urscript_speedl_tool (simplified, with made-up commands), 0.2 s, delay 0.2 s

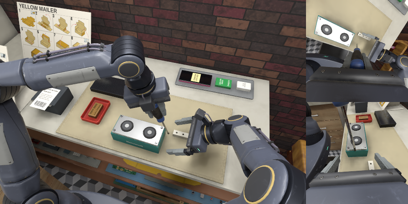R 50 652 353, -77 59 25, 30 -1 95, 110. L -8 498 350, 25 97 4, 97 -25 2, 29. Base. Camera 1542, -3 79 61, 100 4 0

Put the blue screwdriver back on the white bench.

right: speedl(in_tool([0.165, 0.042, -0.146, 0.52, -0.07, -0.42]), a=5)
right: rq_move(129)
left: speedl(in_tool([0.024, 0.009, 0.024, -0.57, 0.01, -0.23]), a=5)
left: rq_move(255)
set_base([0.000, 0.000, 0.00])
